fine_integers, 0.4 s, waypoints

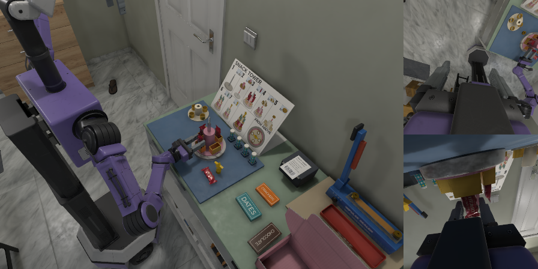R 451 -296 105, 100 -9 0, 9 100 0, 38. L 443 226 543, 0 0 -100, 0 -100 0, 94. Base. Camera -56 -882 1056, 43 48 -76, 74 -67 0
45135,-29633,10492,688,15650,-707,3846,44288,22620,54298,-31415,-12,-25,9400,0,0,0

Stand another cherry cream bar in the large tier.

45074,-29636,9197,385,15660,-394,16,44304,22646,54283,-31417,-1,-26,9400,3,1,1
